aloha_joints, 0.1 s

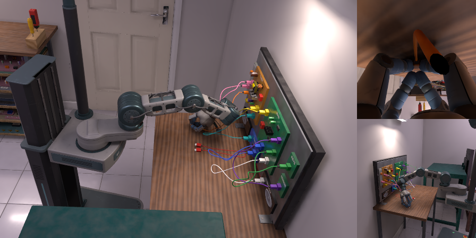R joints -24 3 73 54 -78 60 -109, 470 375 23, -58 30 -76, -80 -38 46, 7, tips 0 -18 156, 18 0 156, 0 8 152, -10 0 152. Torso joints 575. Base. Camera 528 -918 1068, -9 78 -62, 98 18 9
[-0.413, 0.054, 1.271, 0.947, -1.353, 1.055, -1.906, 0.05, 0.000, -0.018, 0.156, 0.018, 0.000, 0.156, 0.000, 0.008, 0.152, -0.010, 0.000, 0.152, 0.575, 0.000, 0.000, 0.000]

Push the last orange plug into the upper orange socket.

[-0.416, 0.057, 1.287, 0.929, -1.358, 1.057, -1.897, 0.00, 0.000, -0.004, 0.148, -0.005, 0.000, 0.142, 0.000, 0.007, 0.150, -0.008, 0.000, 0.150, 0.574, 0.000, 0.000, 0.000]
